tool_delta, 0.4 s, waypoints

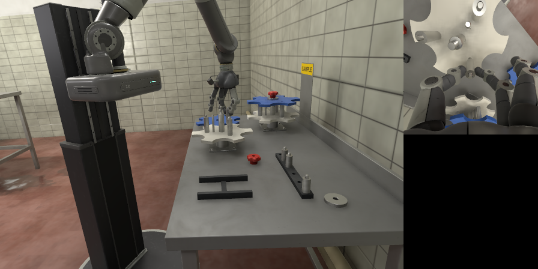R 102 244 1114, 0 100 1, -54 -1 84, 16, tips 0 -22 175, 30 95 176, 0 18 178, -30 95 176. Base. Camera 401, -2 30 95, 100 7 0

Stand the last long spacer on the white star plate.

R503499503501500500485t500510497i500500500m500484493r500500500
